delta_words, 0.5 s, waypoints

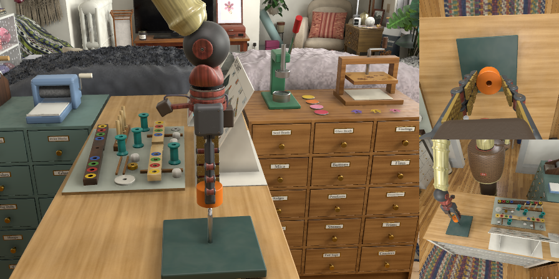R -7 422 822, 0 100 0, 6 0 -100, 49. Base. Camera 574, 0 37 93, 100 1 0

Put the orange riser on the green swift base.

R right 1 down 38 away 2 tipaway 0 close 6 B500500500
